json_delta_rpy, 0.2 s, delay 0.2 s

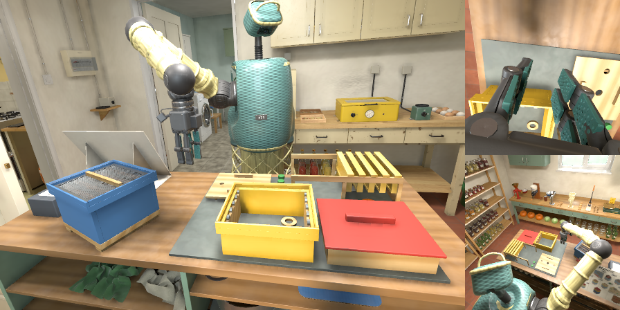R 778 -237 233, -1 -1 -100, -95 30 1, 39. Base. Camera 1518 -21 497, -94 -10 -34, -8 99 -7

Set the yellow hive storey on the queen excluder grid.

{"arm": {"position": {"x": -2.5, "y": 46.5, "z": -2.8}, "rotation": {"roll": -0.2, "pitch": 0.2, "yaw": 2.2}}}
